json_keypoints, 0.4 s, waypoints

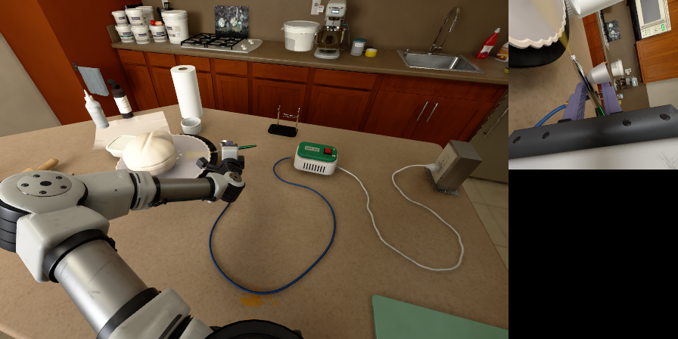R 878 85 1016, 98 9 -16, 16 -6 98, 25. Base. Head 0 42. Camera 254 0 1477, 74 0 -67, 0 -100 0
{"arm": {"points": [760.0, 74.1, 1034.7, 874.4, 86.6, 993.8, 881.7, 83.7, 1038.0]}, "base": [0.0, 0.0, 0.000], "head": [0.000, 0.732]}

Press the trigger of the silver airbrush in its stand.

{"arm": {"points": [714.1, 82.0, 1033.7, 829.5, 80.9, 995.0, 835.7, 77.4, 1035.2]}, "base": [0.0, 0.1, 0.000]}
